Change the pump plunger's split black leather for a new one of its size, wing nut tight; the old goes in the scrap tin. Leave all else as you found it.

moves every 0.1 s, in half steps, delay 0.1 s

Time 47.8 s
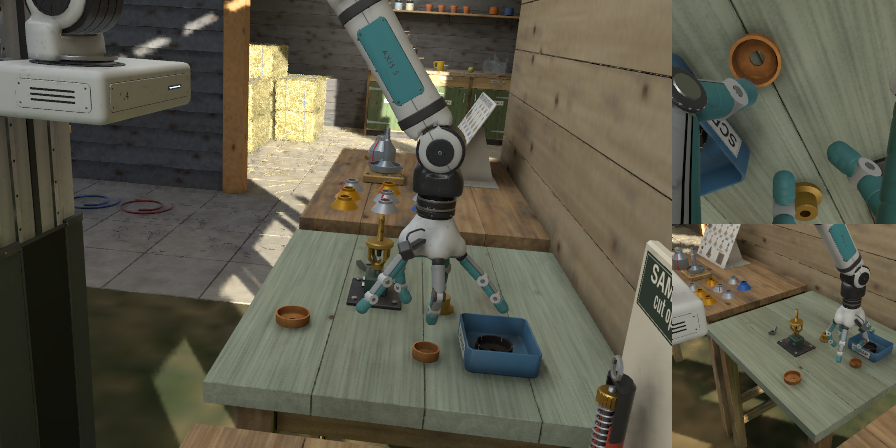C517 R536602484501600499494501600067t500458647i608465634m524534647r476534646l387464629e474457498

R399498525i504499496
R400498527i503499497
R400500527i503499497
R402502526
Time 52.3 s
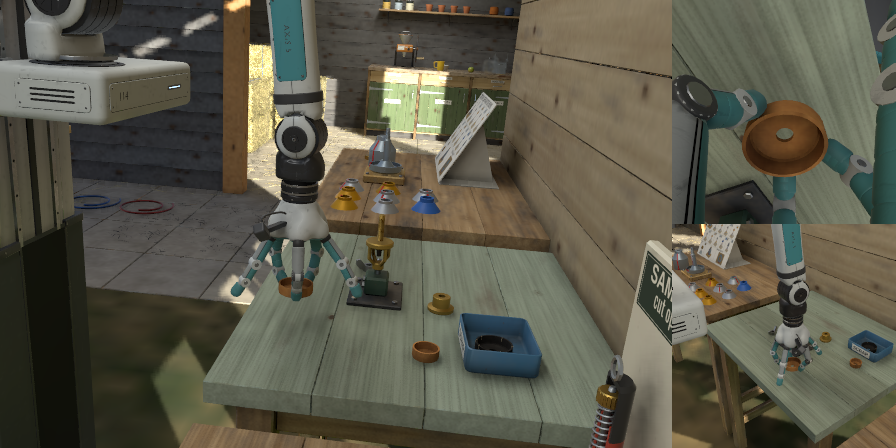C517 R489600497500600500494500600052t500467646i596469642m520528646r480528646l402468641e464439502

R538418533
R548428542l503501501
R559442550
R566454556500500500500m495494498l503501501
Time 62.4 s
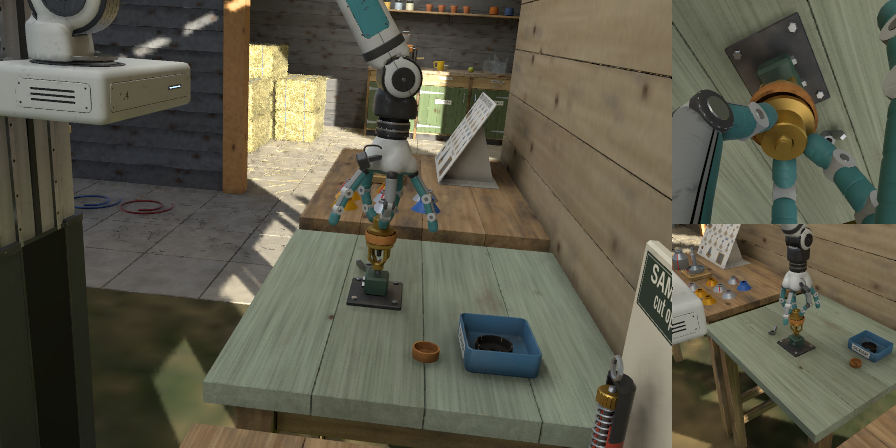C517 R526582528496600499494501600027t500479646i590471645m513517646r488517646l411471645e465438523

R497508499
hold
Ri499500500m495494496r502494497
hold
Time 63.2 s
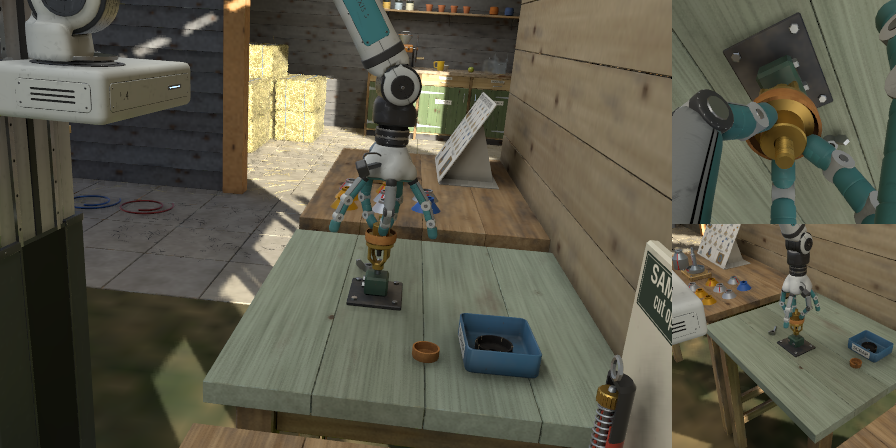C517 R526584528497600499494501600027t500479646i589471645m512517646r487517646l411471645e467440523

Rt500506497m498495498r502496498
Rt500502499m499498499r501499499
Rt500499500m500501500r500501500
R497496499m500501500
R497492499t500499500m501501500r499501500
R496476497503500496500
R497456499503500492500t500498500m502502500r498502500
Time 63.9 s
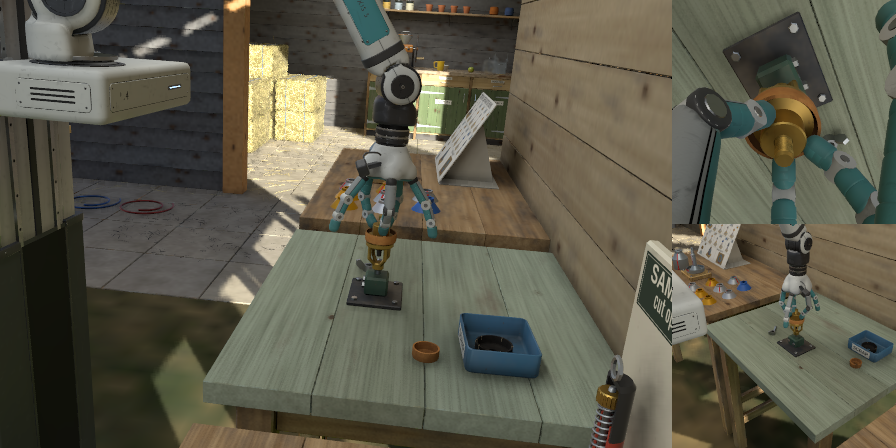C517 R526584528497600499494501600030t500477646i589471645m513519646r486518646l411471645e466440524

R498446514i502500499r498502500l498499499
R496448535t500498500i512496494m502502500r498502500l488496493
R496468562t500498500i516495491r499502500l487496492
R493488585i515495490m501501500l487496492
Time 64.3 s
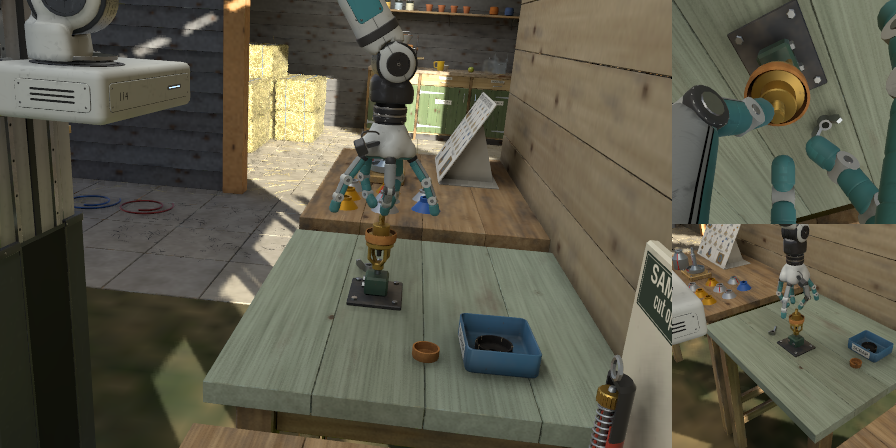C517 R526574532500600500494500600035t500475646i592470644m514520646r485520646l408470644e461433525

R494498596i511497492l489497492
R495506593i509497492l492497494
R493530576l493498495
R495560555i503499497
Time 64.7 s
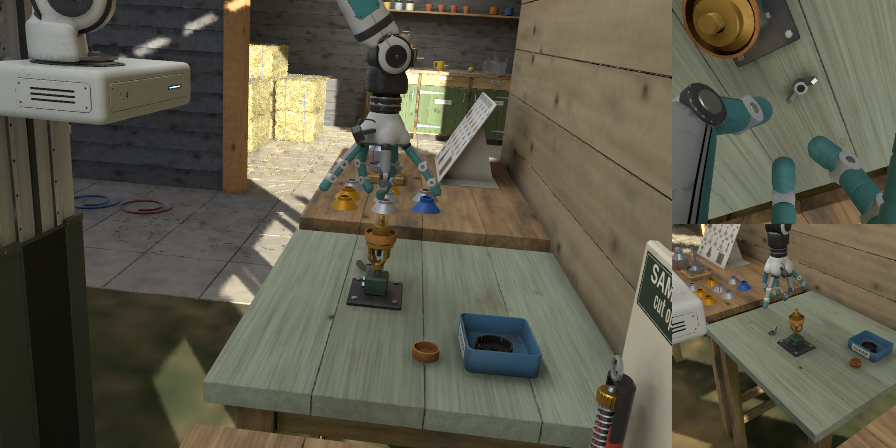C517 R525573552500600500494500600037t500473646i610465632m515521646r484521646l394466634e460434535

R496582530i504499496l496499497
R499590512i504499496
R498592501l498499498
R496588497
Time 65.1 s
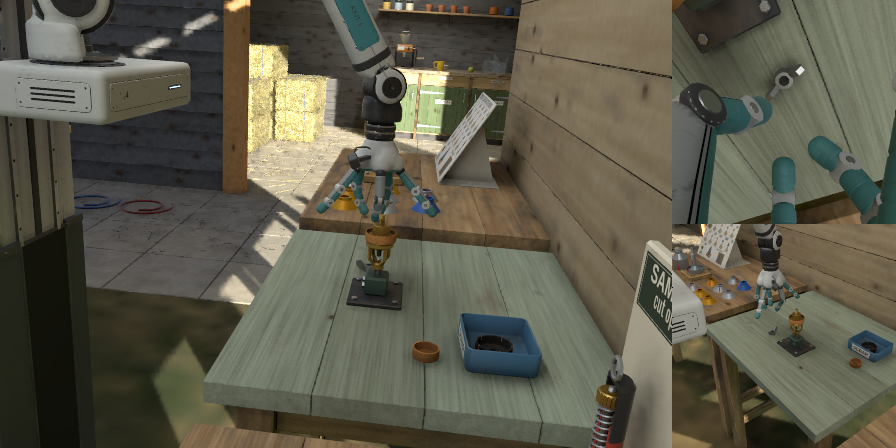C517 R525590560499600500494500600037t500473646i610465632m515521646r484521646l388464630e467445541

R496570497
R499546498
R499522498
hold
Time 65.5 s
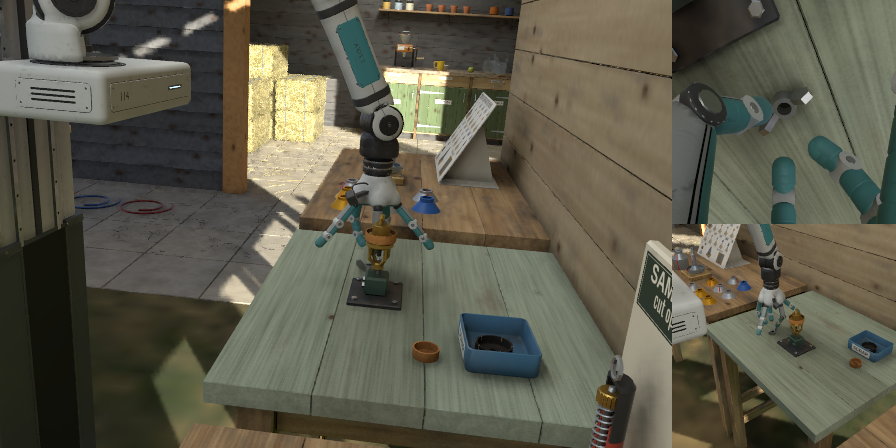C517 R525606560500600500494500600037t500473646i609465633m515521646r484521646l387463629e473457543

hold
hold
hold
R496516497t500501500m500499500r501500500
R495534498t500502499i503499497m499498499r501499499l501500501
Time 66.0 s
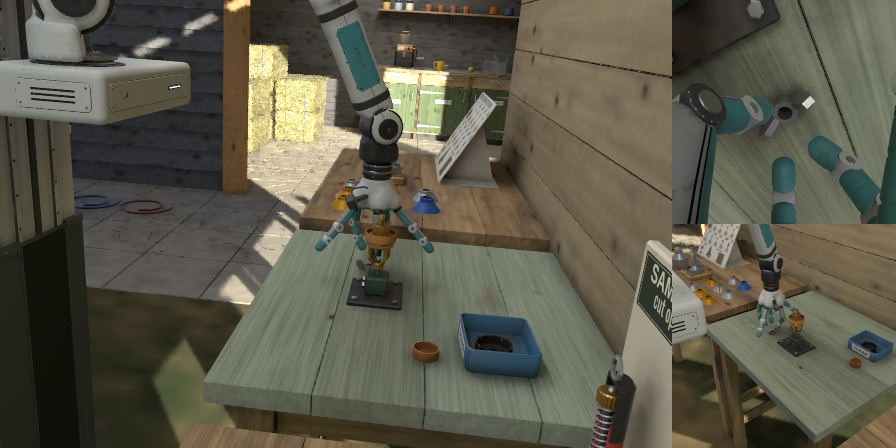C517 R525607560500600500494500600037t500473646i609465633m515521646r484521646l387463629e473459543

R497540499t500506497i501499499m497496498r503496498l504501504
R497532499t500499500i504499496m500501500r499500500l501500500
R497518499t500502500i503499497m499499500r501499500
Rt500504499i500500499m498497499r502498499l502501502
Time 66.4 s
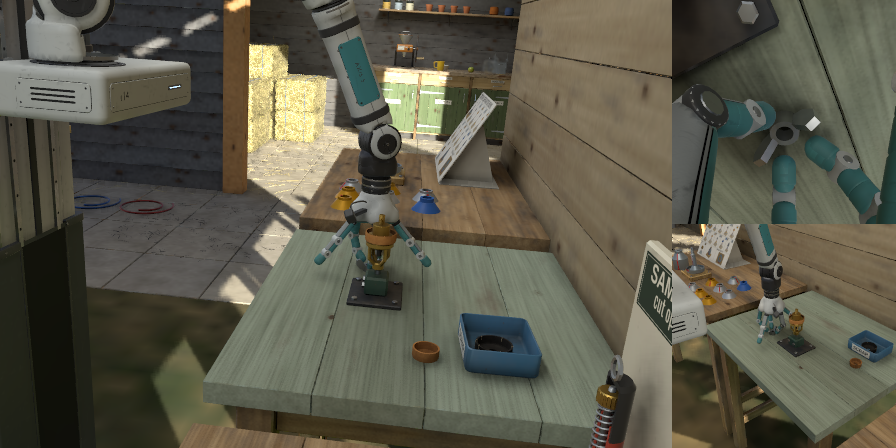C517 R525615560500600500494500600031t500477645i609465633m514519645r486519645l389464631e475464544

Rt500507497i496501503m497495498r503496498l504502503
Rt500497501i502499498m501502501r499501501l497499497
Ri509497492l495498495
hold
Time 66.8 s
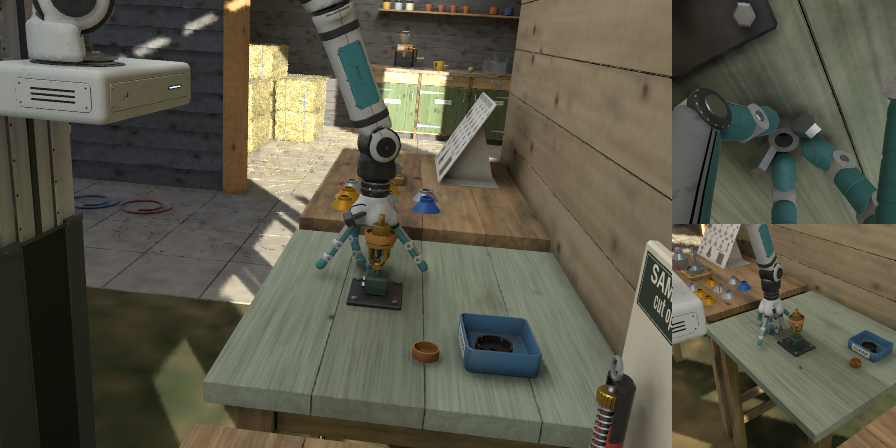C517 R525615560500600500494500600029t500478645i605466636m513518645r487518645l392465633e476465544

Rt500501501i506498494m499499501r500499501l497499497
R499500498t500504501m498497501r502497501
Rm498496500
Rt500505500m497495500r503496500
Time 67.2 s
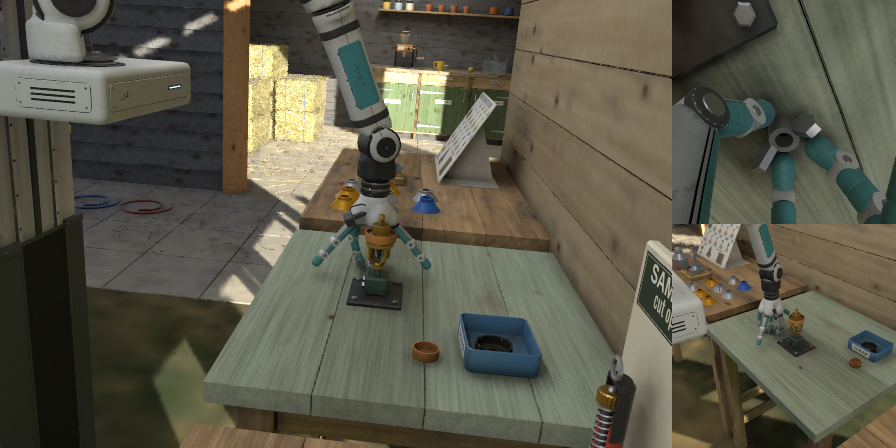C517 R525616560500600500494500600031t500477646i612464630m513519647r486519647l388463629e476465544

Rt500505500m497495500r504495500
Rt500505500m497496500
Rt500505500m497495500r504495500
Rt500502499m499498499r501499499
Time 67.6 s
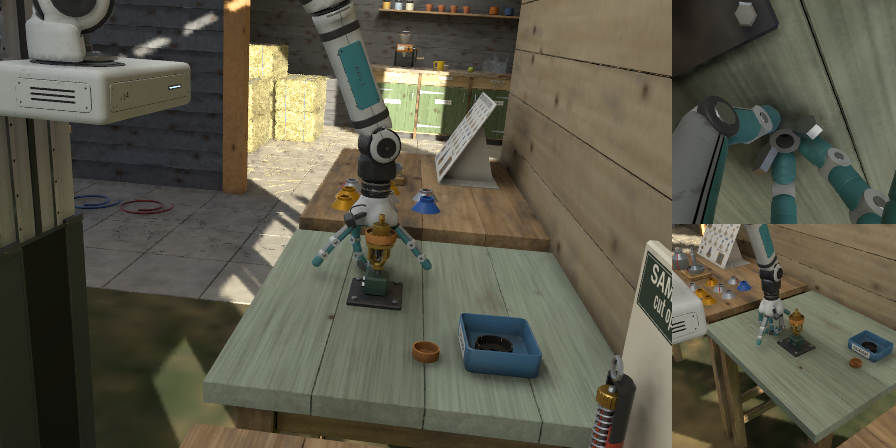C517 R525616560500600500494500600021t500482647i613463629m511515647r489515647l388463629e476465544

Rt500505497i499500502m497496497r503496497l501501501
Rt500508495i497501503m495494495r504494495l504501504
R497496499t500510494i494502505m494493495r505493495l506502505
R497492499t500509495i494502505l506502505
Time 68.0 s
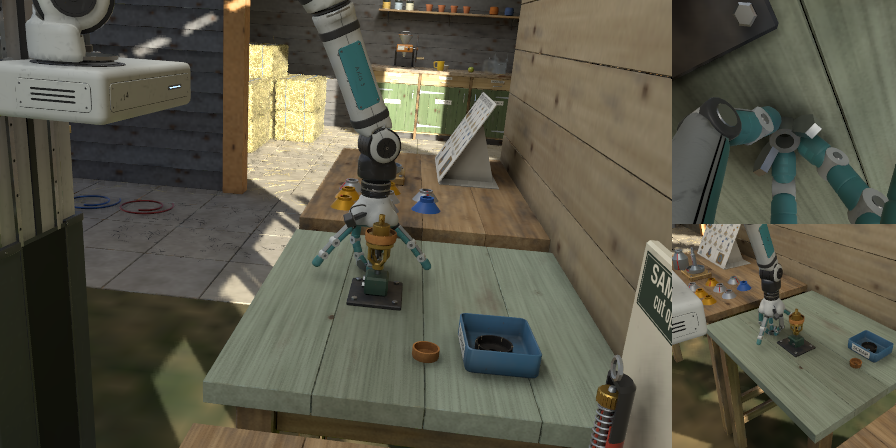C517 R525616560500600500494500600018t500483647i612464630m510514647r490514647l388464630e476465544

R497480499i494502505l506502505
R497464499i494502505l506502505
R498442496i494502504l506502504
R499420494i494502504l506502504
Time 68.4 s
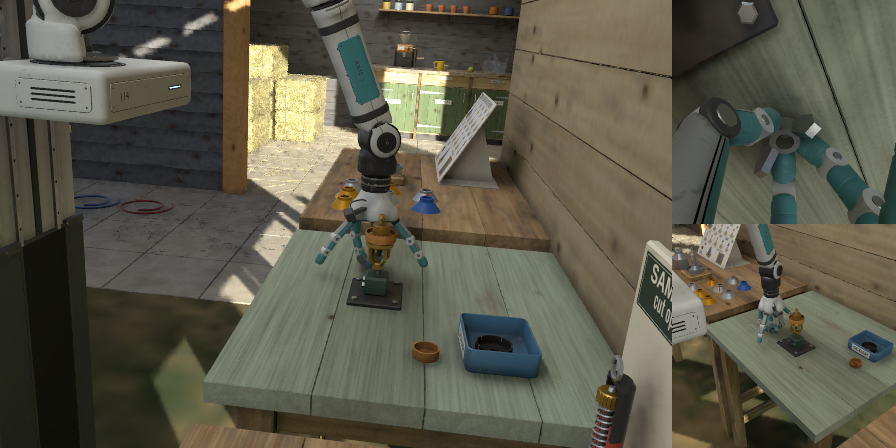C517 R525612560500600500494500600018t500483646i605466636m510513647r490514646l395466636e474462543

R499408487i494502504l506502504
R497406479i493502504l507502504
R499410470i493502504l507502504
R500416458i493502504l506502504
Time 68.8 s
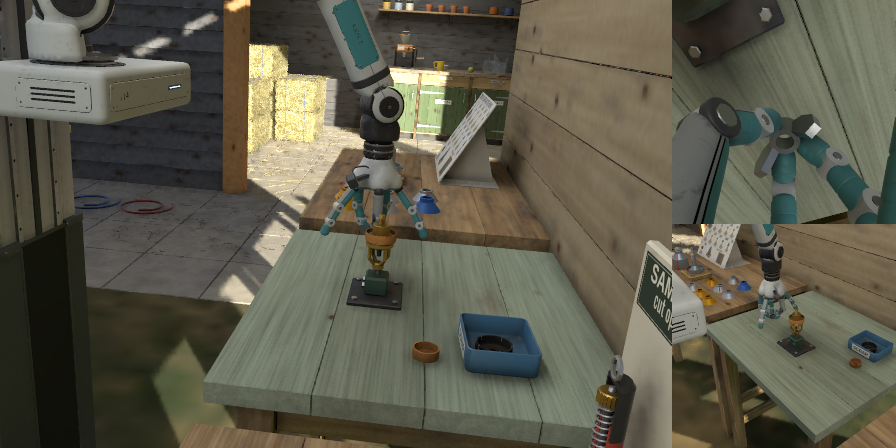C517 R525591557500600500494500600018t500483646i596469641m510513647r490514646l404469642e466444538

R500426443i494502503l506502503
R500438429
R500454419l501501500
R502472413l501500500
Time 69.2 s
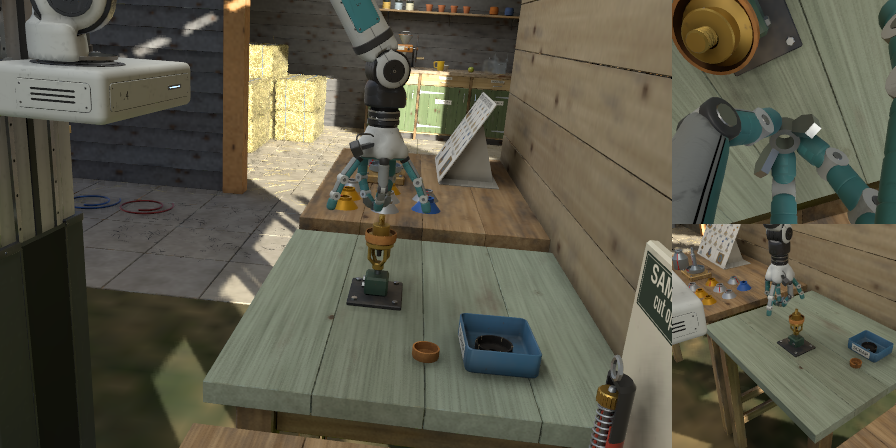C517 R525578546500600500494500600018t500483646i590471645m510513647r490514646l411471645e462436532

R501486422
R502494442
R499496465
R497498484
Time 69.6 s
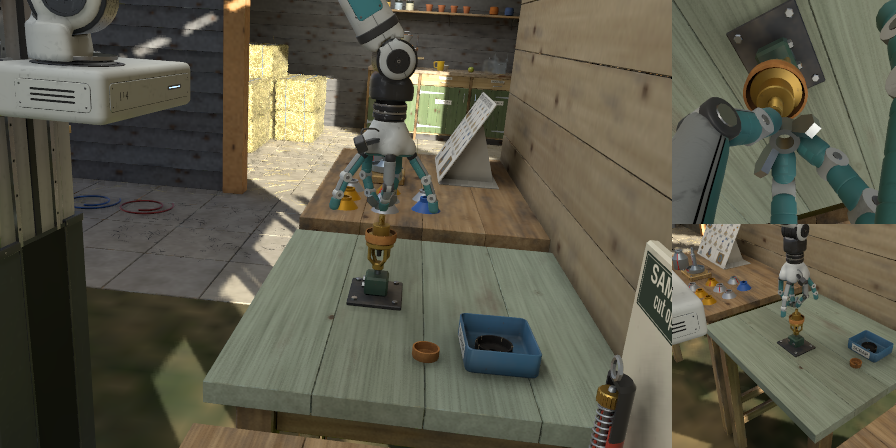C517 R526574529500600501494499600018t500483646i589471645m510513647r490514646l411471645e461433523

hold
hold
R498502501
R500506500
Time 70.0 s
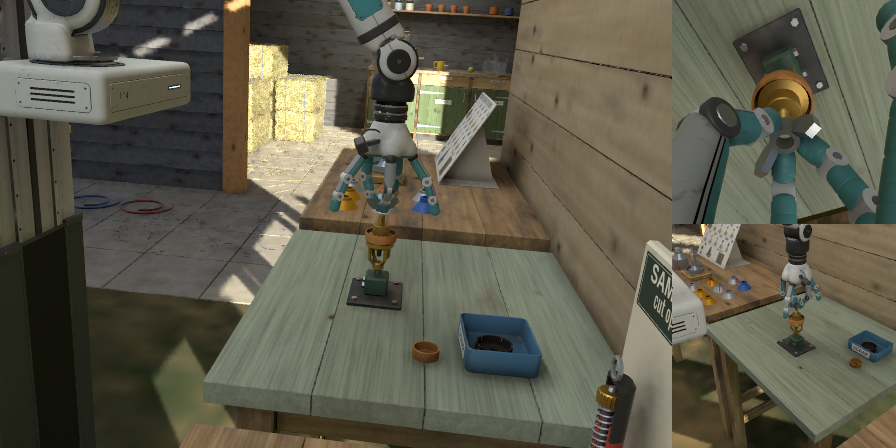C517 R526574528500600500494500600018t500483646i589471645m510513647r490514646l412471645e461433523

R500508500
R499508498
R497510499
R497510499
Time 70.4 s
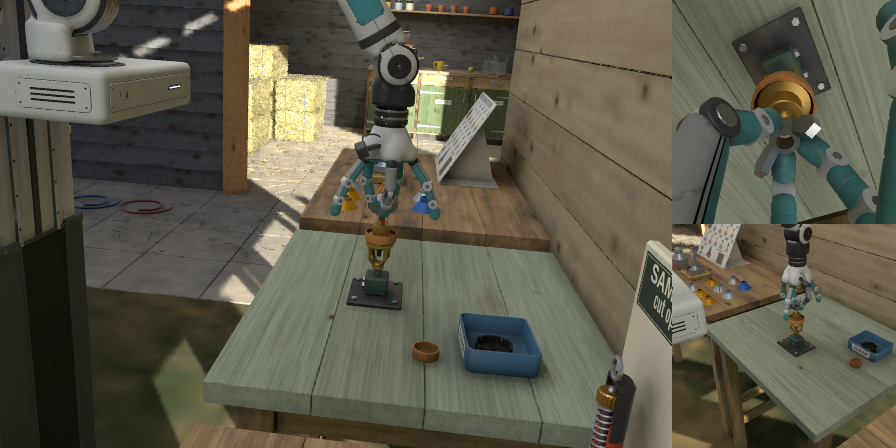C517 R526576528500600500494500600018t500483646i589471645m510513647r490514646l412471645e462434523

R497510499
R499510498
hold
R497500499
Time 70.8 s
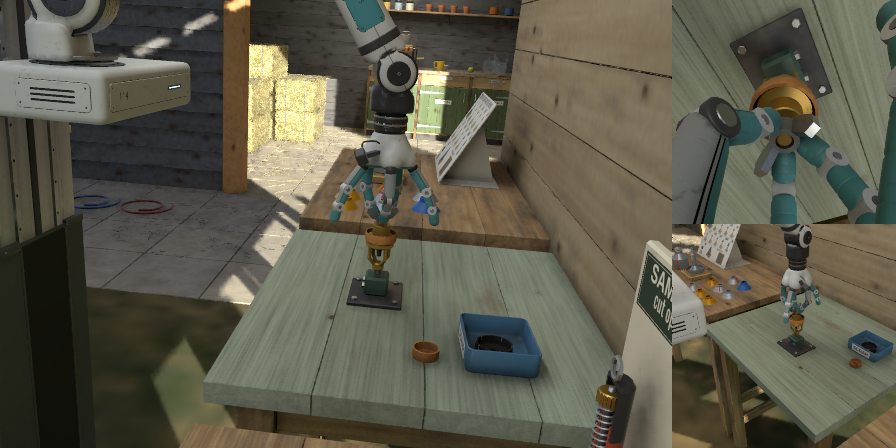C517 R526579528500600500494500600017t500483646i589471645m510513646r490513646l412471645e463436523

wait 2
Rt500504498m497497498r502497499
R497496499t500501500m500500501r501500500
Rt500499500m500501500r500501500
R496494502m500501500r500501500
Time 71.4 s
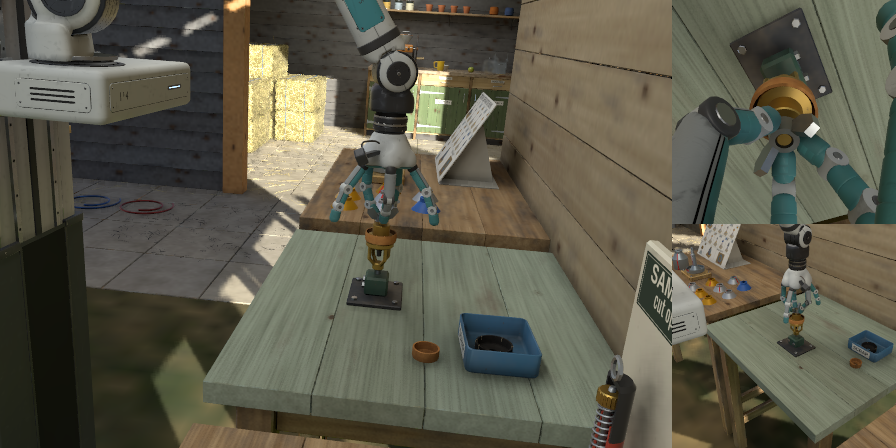C517 R526579528500600500494500600019t500482647i589471645m511514647r490514647l412471645e463436523

R491490509t500499499m501501499r499501499
R483488515
R474490516t500498499i502500499m503504500r497504500l498500499
R471494518t500496497i511496494m505507500r495507500l488496494
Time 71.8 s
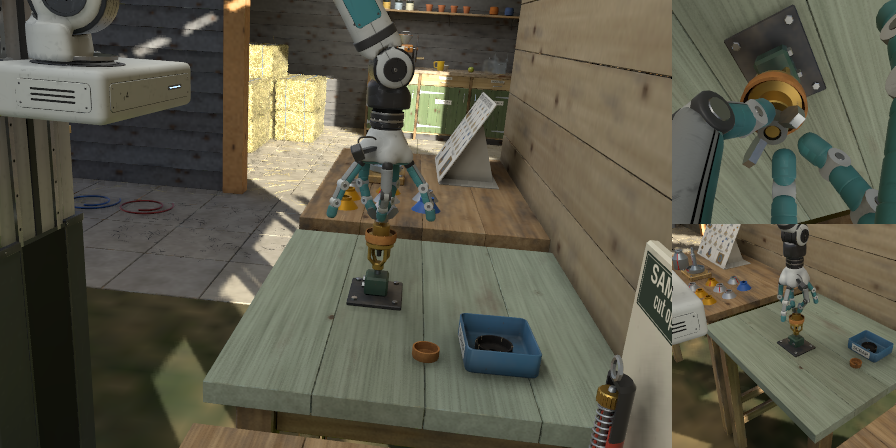C517 R524577530500600500494500600025t500475648i589471645m511515646r489515646l412471645e462434524

R472498526t500493497i516495491m506509500r493509501l484495491
R479500536t500490497m507510500r493510500
R498500547t500491497i512496491m506509500r494508500l488496491
R521498550t500495498i509497493l490497492
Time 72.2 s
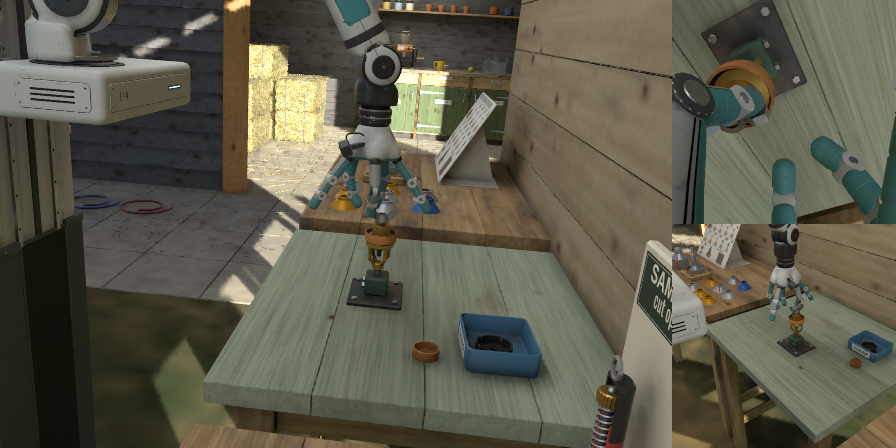C517 R520577537500600500494500600049t500462646i604466637m518524646r482525646l397466637e460432527

R544498528i507498494
R556498498t500504499l496499496
R548498465t500505500
R525498444t500503501i502499498l499500499
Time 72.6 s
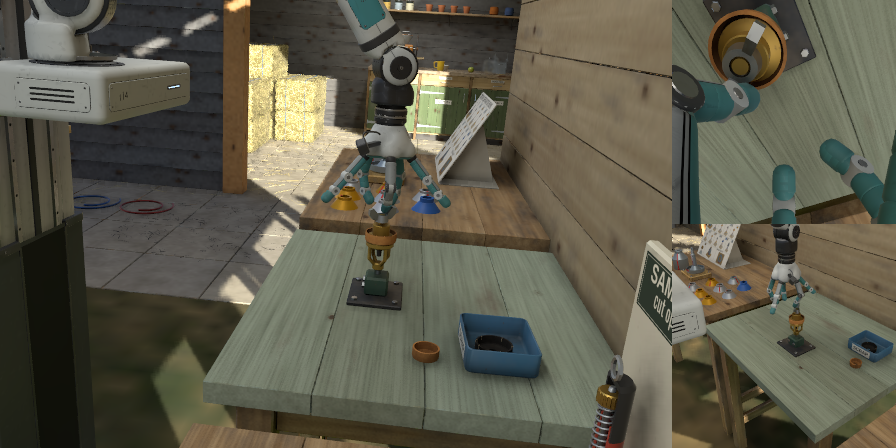C517 R529577541499600500495500600056t500462644i611464631m521529646r479528646l389464631e463436530

R491498442t500500502l496499496
R459500455t500497503l496499496
R442500485
R442498518t500497502l496499496
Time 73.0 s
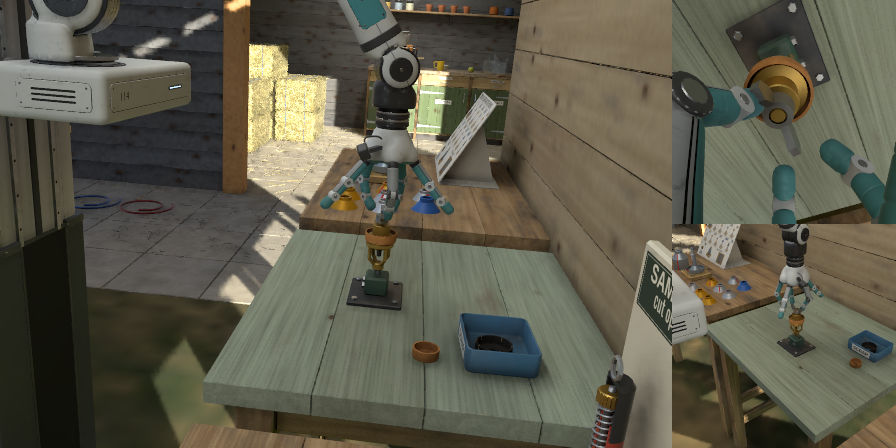C517 R526577532500600500494500600055t500465646i613463629m521529646r479528646l390464632e463435525

R466498545
R497500554l496499496
R528500542t500504499
R551500520t500506499
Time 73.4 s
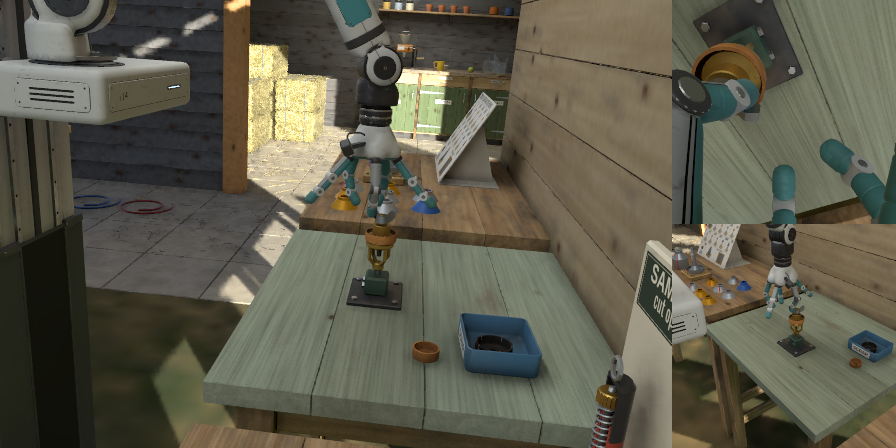C517 R521578541500600500494500600058t500459648i613463629m521529646r479528646l389464631e460433529

R556498487t500505499
R542498458t500504499
R511498442t500501500
R480498443t500498501
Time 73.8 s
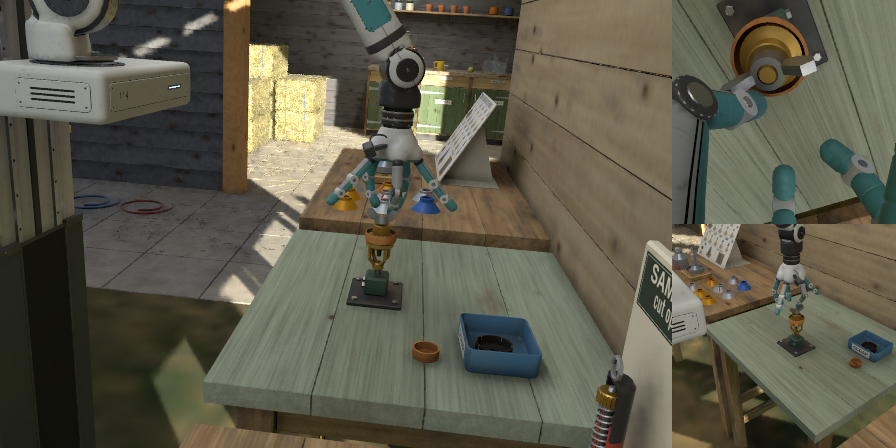C517 R531578538500600500495500600052t500469646i613463629m521529646r479528646l389464631e464438528

R454498466t500495501
R440500495t500494502
R448500526t500495501
R472498548
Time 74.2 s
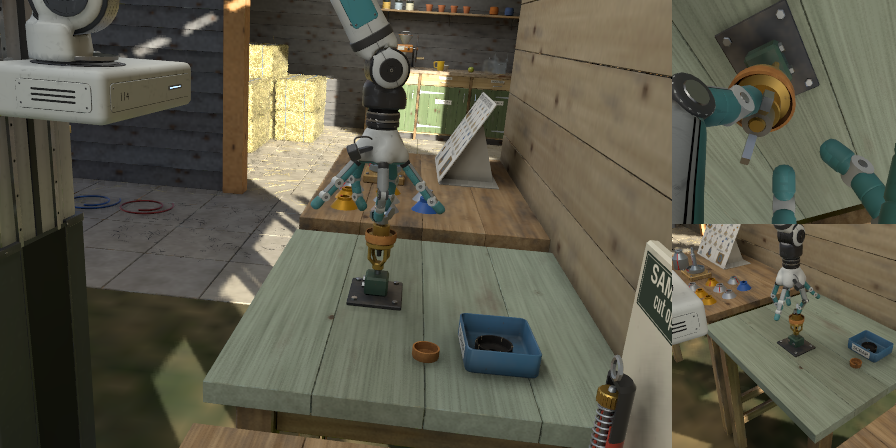C517 R521578535500600500494500600057t500462648i613463629m521529646r479528646l389464631e461433526

R508498551
R537500538t500504499
R554500508t500505499
R554498475t500505499
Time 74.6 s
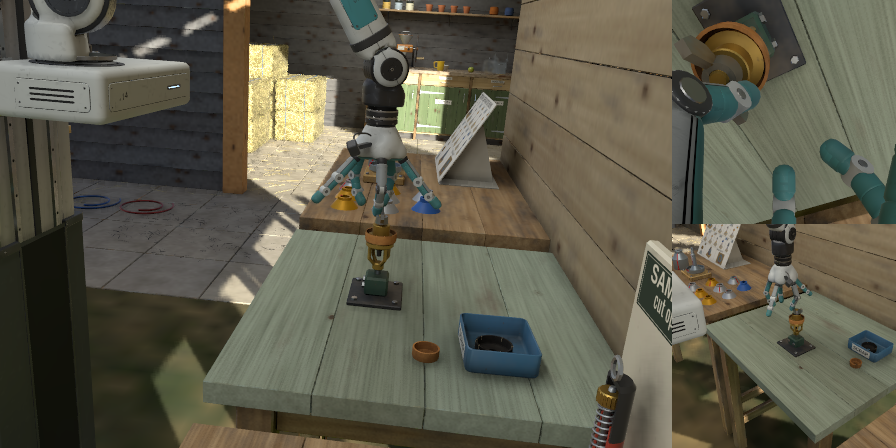C517 R525578543499600500494500600057t500462647i613463629m521529646r479528646l389464631e462435530

R532498450
R503498439
R468498451
R445498473t500496501
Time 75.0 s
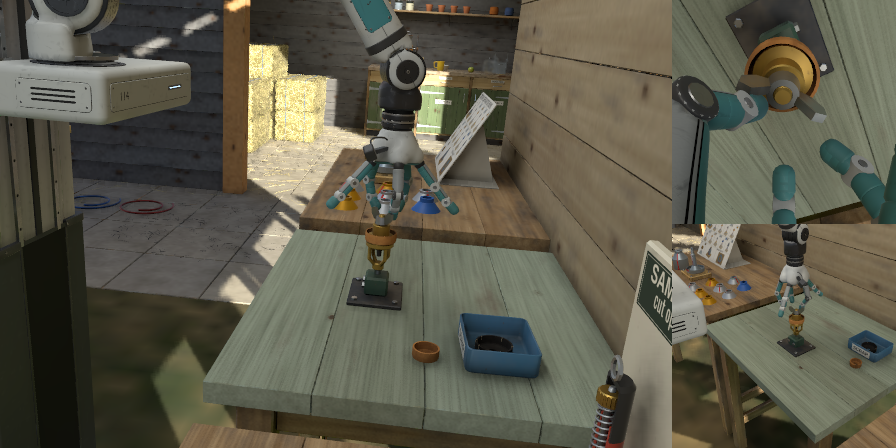C517 R529578534500600500494500600052t500469646i613463629m521529646r479528646l389464631e464437526

R442498507t500495501
R455500536
R487500552t500499500
R519500551t500502499
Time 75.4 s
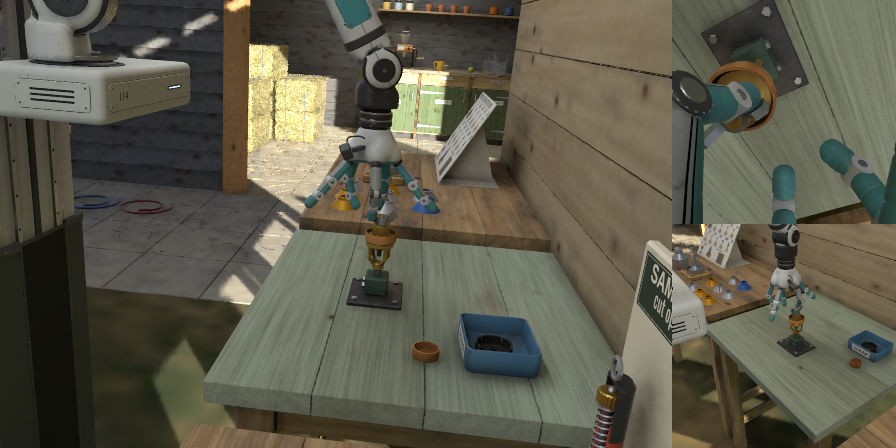C517 R520578539500600500494500600058t500460648i613463629m521529646r479528646l389464631e461433528

R546500527t500504499
R559498499t500506499
R546498465
R522498443t500502500
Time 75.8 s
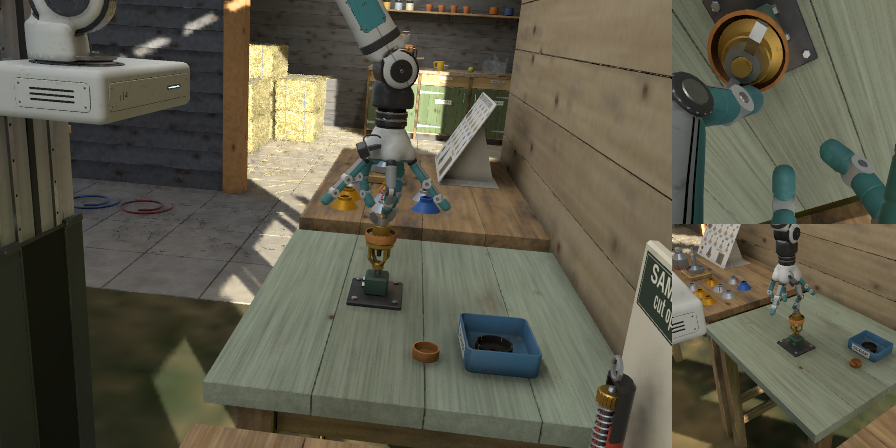C517 R529579541499600500495500600054t500465646i613463629m521529646r479528646l389464631e464437530

R489498443
R457500456t500496501
R443498487
R441500516t500495501
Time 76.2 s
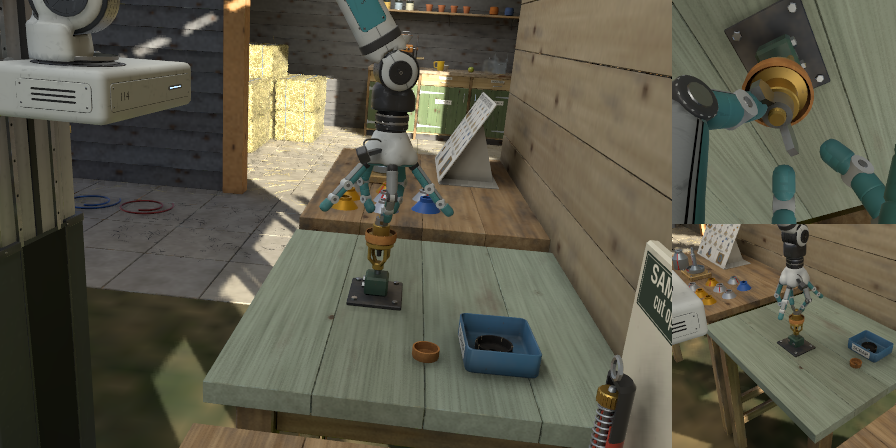C517 R524579532500600500494500600054t500465646i613463629m521529646r479528646l389464631e462435525

R462498537
R485498544
R505498540t500504499
R516500530t500507498
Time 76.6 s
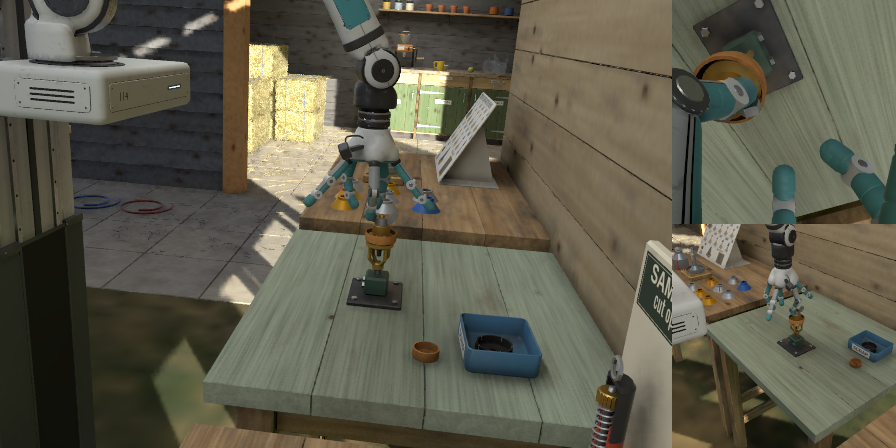C517 R520579540500600500494500600061t500456648i613463629m521529646r479528646l389464631e461434529

R515498517t500511498
R511498508t500514497
Rt500516497
R507498506501498497500t500518496
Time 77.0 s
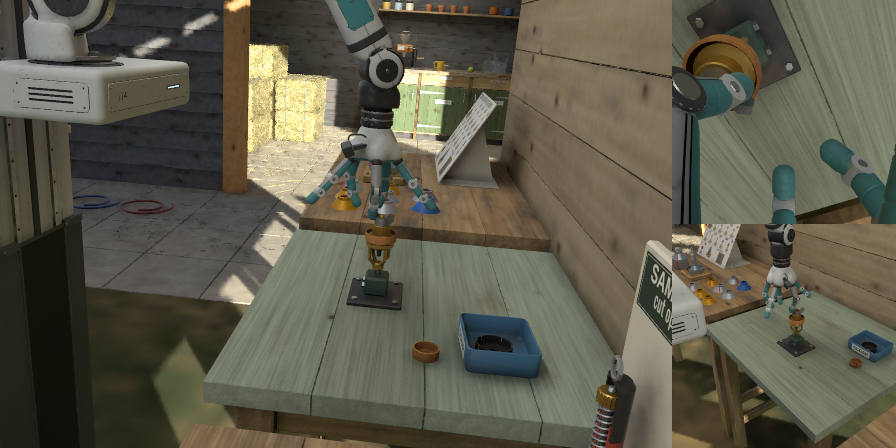C517 R521579542499600499496501600061t500455648i613463629m521529646r479528646l389464631e461435530

Rt500519495
Rt500520495
R504496505t500517495m502503501r497504501
R494494496t500514495m504506501r495506501
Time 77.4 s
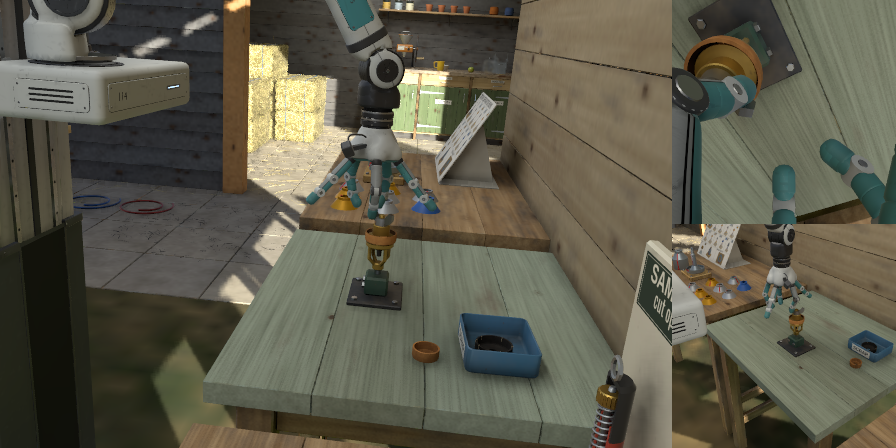C517 R521579541499600499496501600060t500457648i613463629m521529646r479528646l389464631e461435530

R481488487t500509495m506508500r494509500
R477472484t500501496m507509500r493509500
R480456485t500490499m507510500r493510500
R488442488t500480503m507510500r493510500
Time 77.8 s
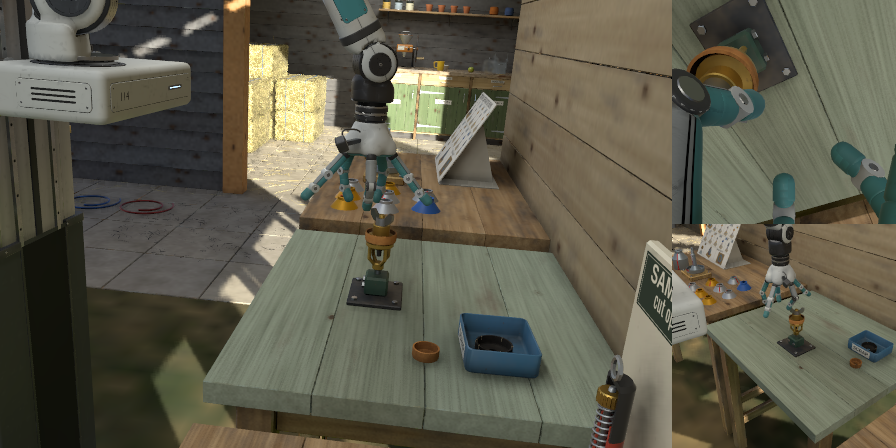C517 R518575540500600500495500600070t500464644i613463629m527537647r473538647l389464631e458431529

R496434491t500478503m507510500r493510500
R508434479t500483502m506508500r495508500
R516440464
R518446458
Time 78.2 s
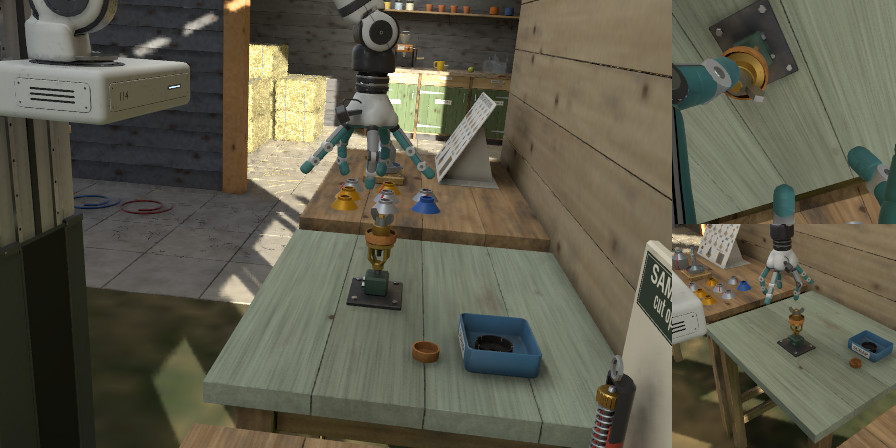C517 R519560535500600500494500600104t500440647i613463629m535549647r465549647l389464631e450423525

R516454464r499501500
R511466475
R506478484
hold
